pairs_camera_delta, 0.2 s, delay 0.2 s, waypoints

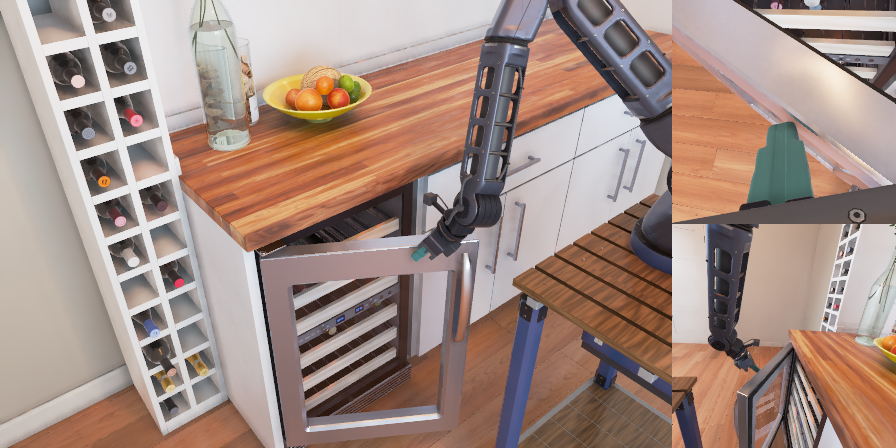R 197 75 1385, -46 49 74, 58 -47 66, 0. Camera 1651, -4 -83 -56

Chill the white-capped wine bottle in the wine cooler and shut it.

position x=-11 y=-45 z=+68 rotation rx=+1.0 ry=+1.5 rz=+2.2
